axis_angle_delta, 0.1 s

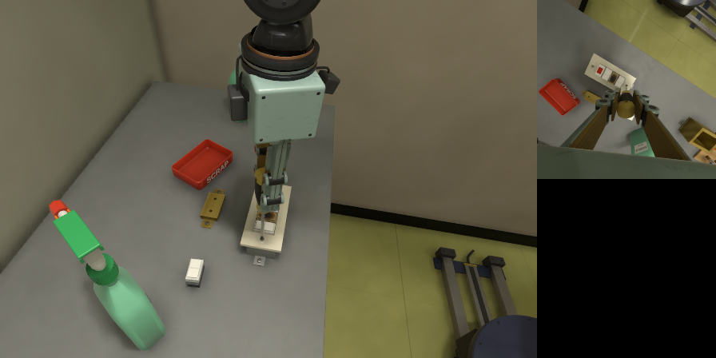R 943 -41 210, 1 0 -100, -38 92 0, 31. Base. Camera 903 312 631, 8 -67 -74, -98 -17 5

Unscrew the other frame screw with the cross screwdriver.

position: 0.0 -0.1 -0.2; rotation: -0.03 -0.01 1.00 19.0; gripper: 0.0
base: 0.0 0.0 0.0
